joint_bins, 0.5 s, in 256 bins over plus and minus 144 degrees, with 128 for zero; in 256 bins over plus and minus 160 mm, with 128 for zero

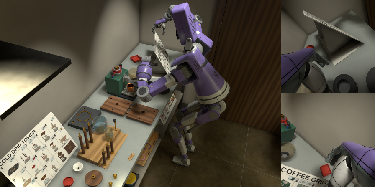R joints 150 73 -77 124 95 -92 44, 422 -250 384, 0 0 -100, 99 15 0, 61, tips 15 9 125, 24 84 125, 7 85 126, -10 41 66. L joints 83 38 -55 126 69 -77 3, 405 10 133, 0 0 -100, -30 95 0, 96, tips 15 10 124, 24 -101 126, 6 -104 125, -10 -40 66. Torso joints 368. Base. Camera -195 1593 1313, 30 -71 -64, -92 -39 1

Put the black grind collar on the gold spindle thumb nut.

128 128 128 128 128 128 128 161 128 128 128 128 128 128 128 128 128 128 128 128 122 127 124 124 123 134 122 254 128 128 128 128 128 128 128 128 128 128 128 128 128 128 128 128
